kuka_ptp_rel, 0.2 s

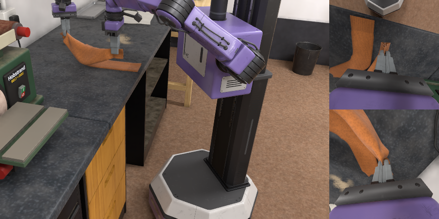R joints 131 55 53 79 75 113 -111, 550 -399 366, 1 0 -100, 100 2 1, 4. L joints 129 -9 73 76 -17 -97 75, 398 -145 368, 0 0 -100, 50 86 0, 4. Torso joints 542. Base. Camera 700 1095 876, -33 -79 -52, -93 36 5

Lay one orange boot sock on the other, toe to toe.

R: PTP_REL {A1 2.12, A2 6.47, A3 -2.03, A4 6.21, A5 -2.96, A6 -0.82, A7 0.44}
R: GRIP(0.0)
L: PTP_REL {A1 -0.15, A2 -3.28, A3 0.67, A4 1.58, A5 -1.90, A6 3.32, A7 3.28}
L: GRIP(0.0)
